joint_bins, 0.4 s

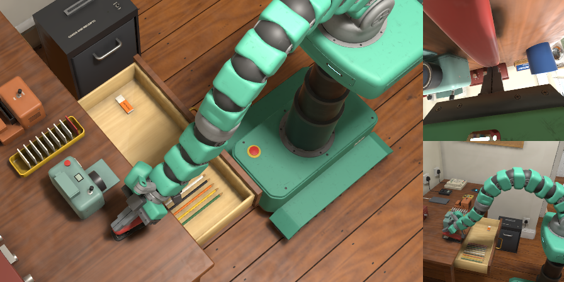R joints 2 22 -7 23 19 -12 0, 791 19 190, 81 -8 -58, 10 99 1, 0. Torso joints 370. Camera 1006 488 1838, -30 -28 -91, -76 65 5

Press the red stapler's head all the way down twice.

127 125 128 129 128 131 128 12 128
